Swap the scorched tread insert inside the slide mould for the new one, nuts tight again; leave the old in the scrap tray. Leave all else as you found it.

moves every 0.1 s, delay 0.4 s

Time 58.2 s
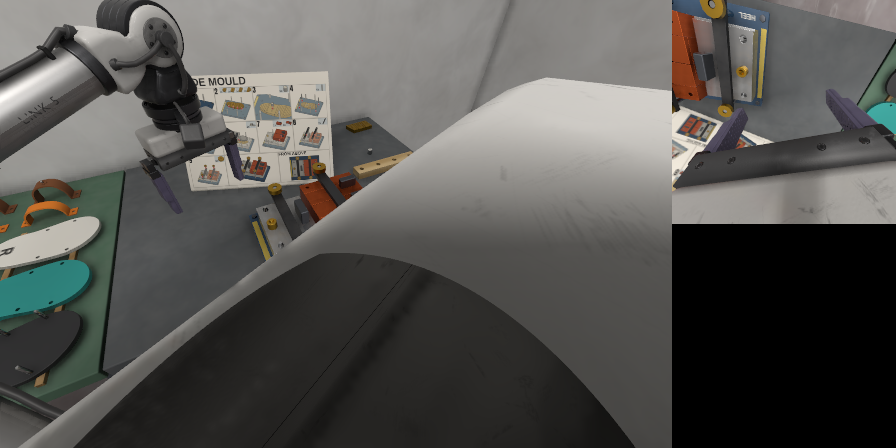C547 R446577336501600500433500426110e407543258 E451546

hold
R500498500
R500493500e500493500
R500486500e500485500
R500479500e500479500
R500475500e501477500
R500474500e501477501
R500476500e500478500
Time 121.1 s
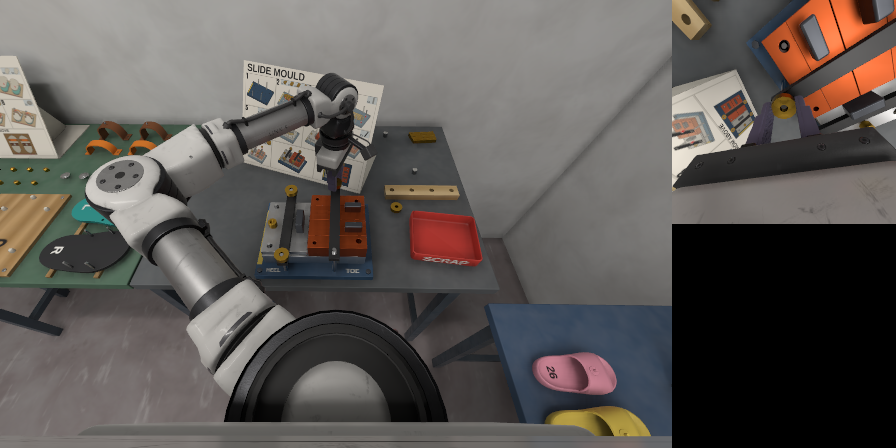C555 R502625364500600500482500402031e434567303 E500554

hold
R500500500500504499500
R500500500500524500500e500498500
R500500500500545500500
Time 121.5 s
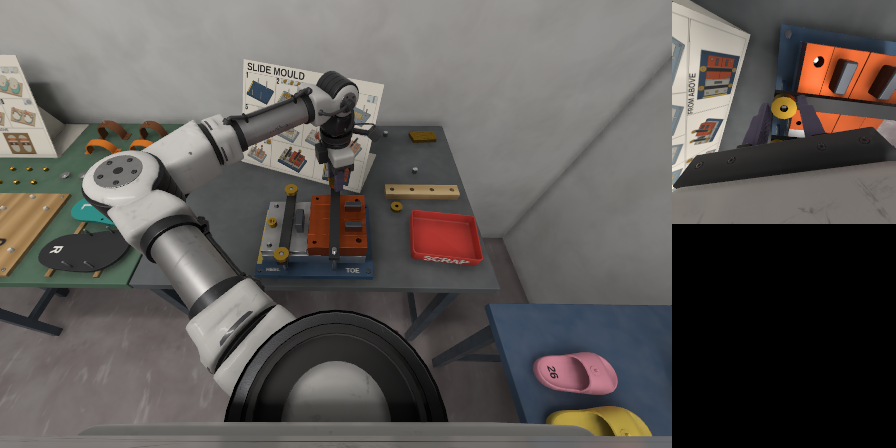C555 R502625364499600500534500406043e434566304 E500554

R500500500500556500500
R500501500499559501500e500505501
R500501500500559501500
R500500500500559501500e500501500
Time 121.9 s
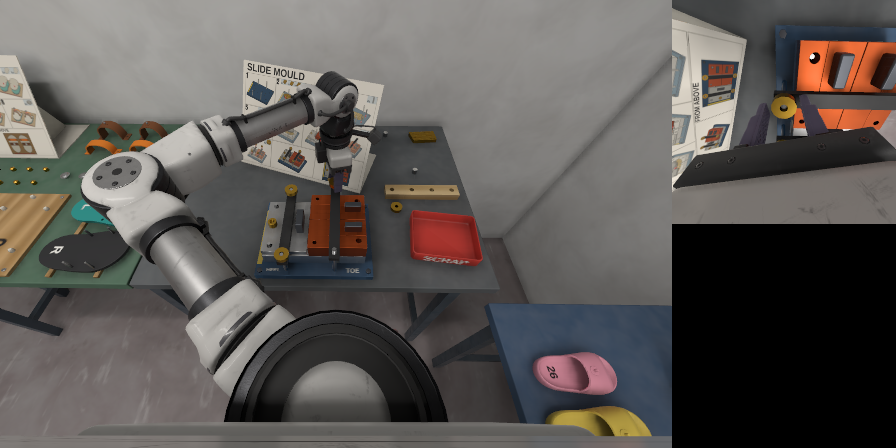C555 R502625364500600500503500400043e434567303 E500554

R500500500499559500500
R500499500499559501500e500501500
R500500500499559501500
R500500500500559501500e500501500
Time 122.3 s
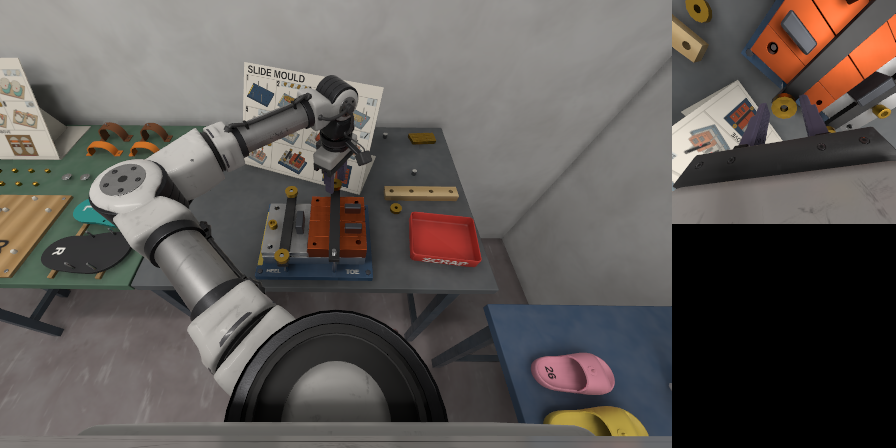C555 R502626364500600501427500431043e434570303 E500554

R500500500500559500500
R500500500499558500500e500500500
R500500500499558500500
R500501500500559501500
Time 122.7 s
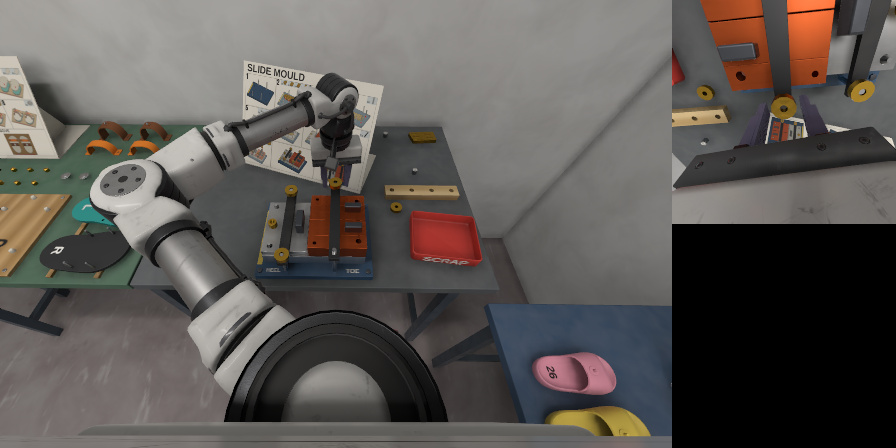C555 R502625364500600500400500509043e434570304 E500554

R500501500500559501500e500501500
R500500500500559501500
R500500500499559500500e500500500
R500500500499559500500
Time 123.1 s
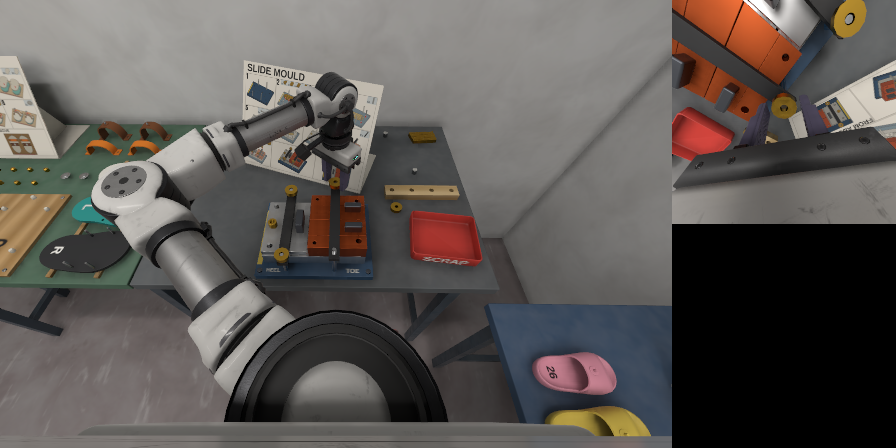C555 R502625364500600500441500581043e434571304 E500554

R500500500500559500500e500500500
R500500500500559500500
R500500500500559501500
R500500500500559501500e500501500
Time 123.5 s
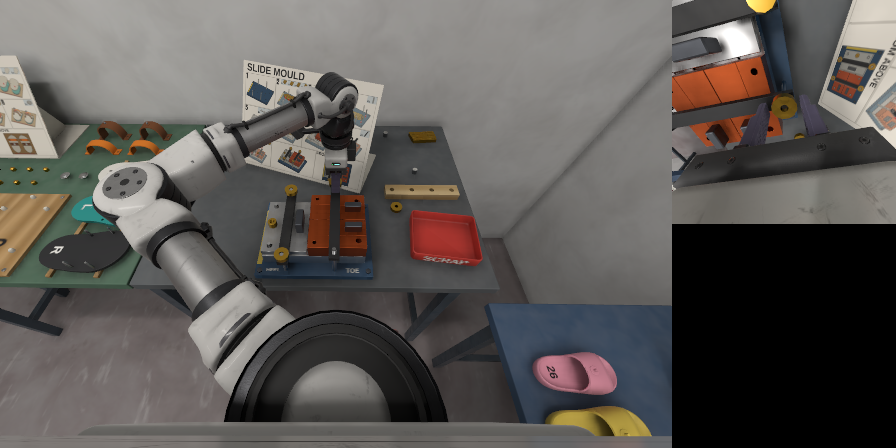C555 R502625364500600500521500598043e434571304 E500554

R500500500500559500500
R500500500500558500500e499500499
R500500500499558500500
R500500500499555501460
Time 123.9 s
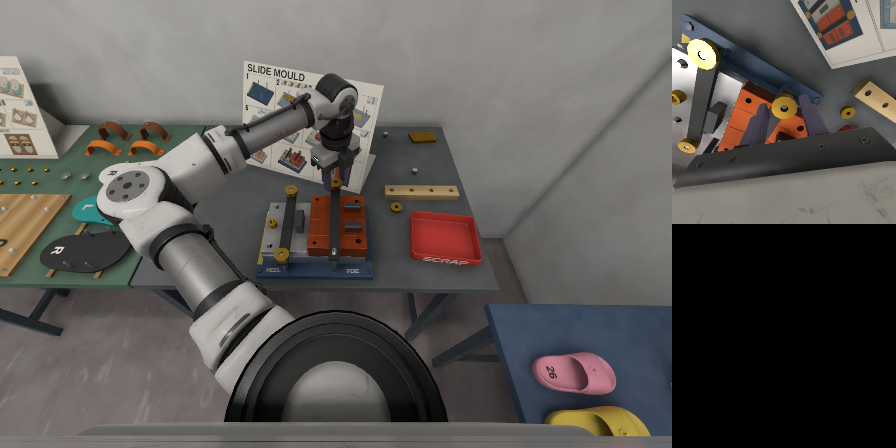C555 R502626364500600500587500549043e434573304 E500554

R500501500500536500460
R500500500500514500460
hold
hold
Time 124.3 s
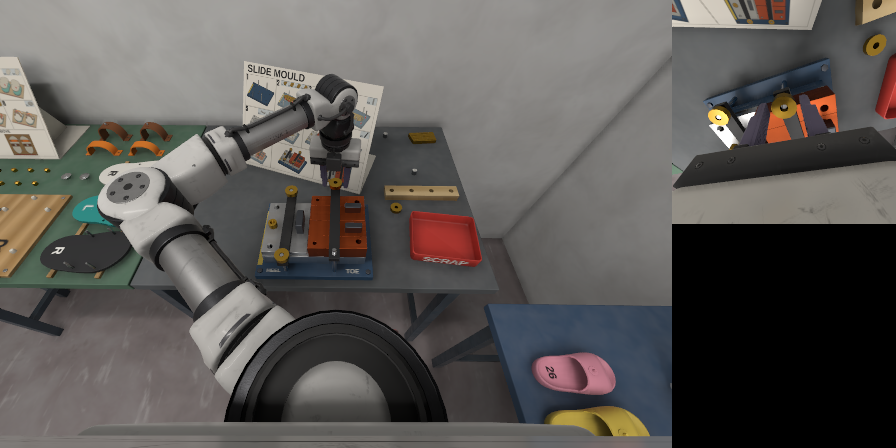C555 R502626364500600500595500469043e434574304 E500554

R500500500500500500468
hold
hold
hold
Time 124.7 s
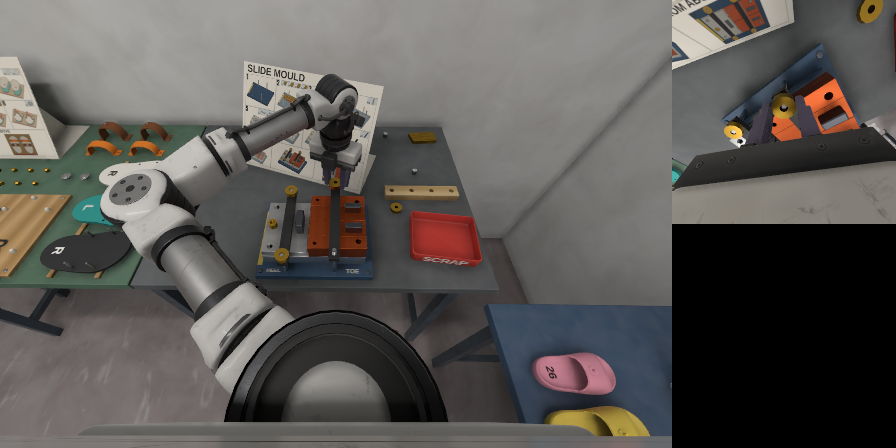C555 R502626364500600500591500458031e434574304 E500554

hold
R500500500500476500500
R500500500501453500500
R500500500501442500500
R500500500501442500500
R500500500501441500500
R500500500501441499500
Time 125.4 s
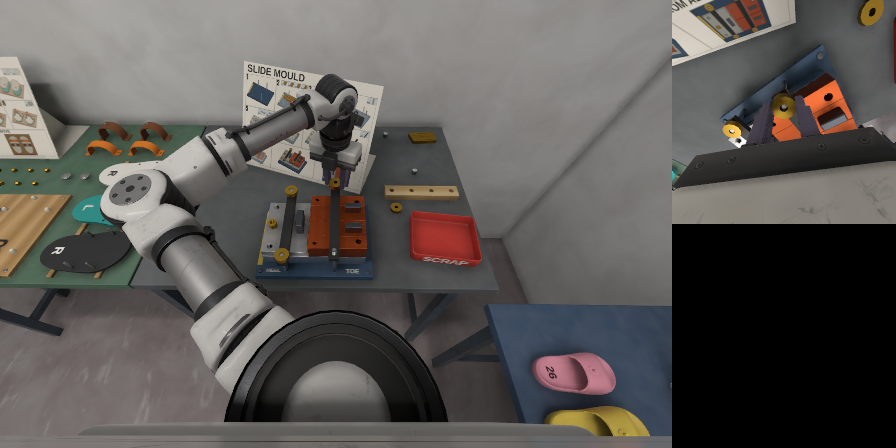C555 R502626364500600500598500478031e434575304 E500554

R500500500501441499500
R500500500501441499500
R500500500501441499500
R500500500501441499500
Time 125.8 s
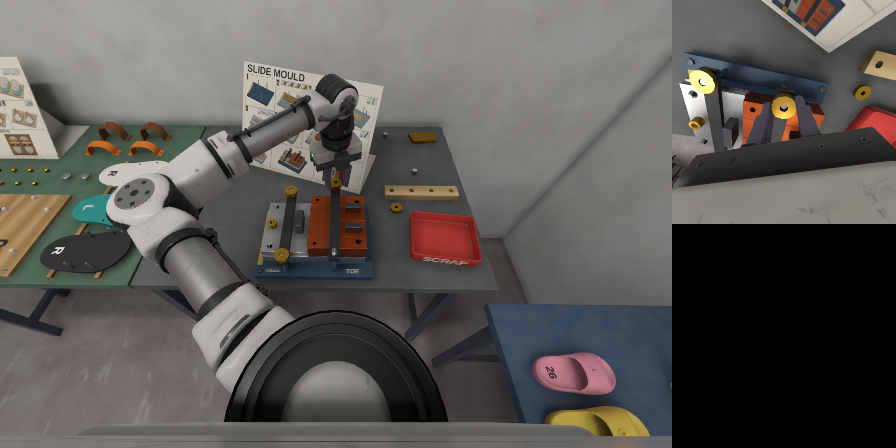C555 R502626364500600500581500558031e435578304 E500554

R500500500501441499500
R500500500501441499500
R500500500501441500500
R500500500501441500500
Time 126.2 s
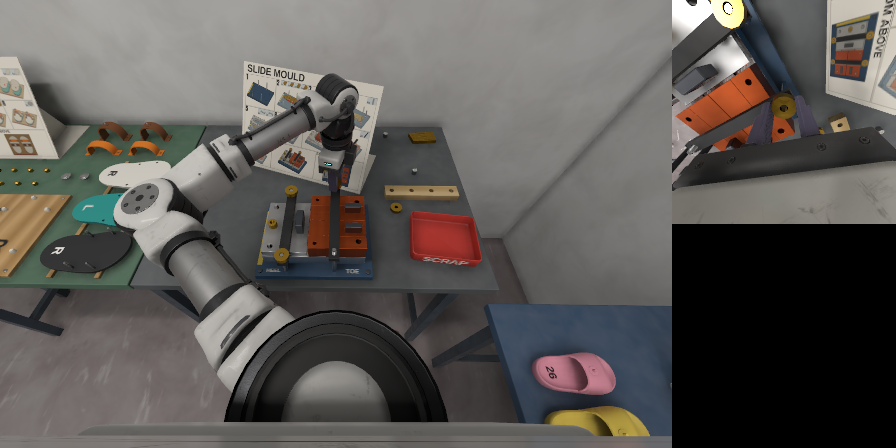C555 R502626364500600500511500599031e435581304 E500554

R500500500501441500500
R500500500501441500500
R500500500501441500500
R500499500501441500500
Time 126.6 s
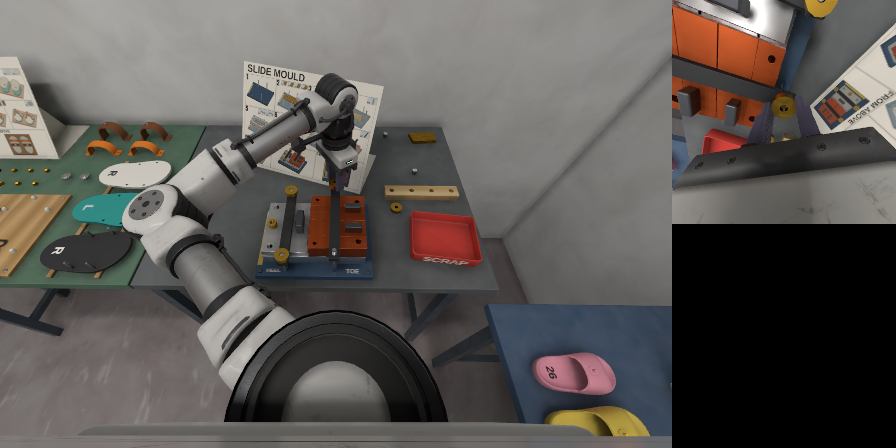C555 R502626364500600499433501574031e436584305 E500554

R500499499501441500500
R500499499501441500500e490453496
R500499500501441500500
R500499500501440500500
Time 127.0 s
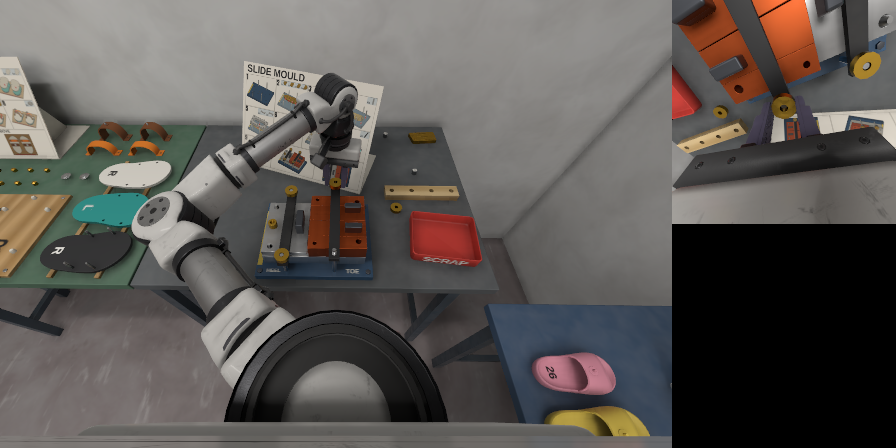C555 R502626364500600499400500498031e437589305 E500554

R500499500501441500500
R500499500501441500500
R500499500501441500500
R500499500501445500512
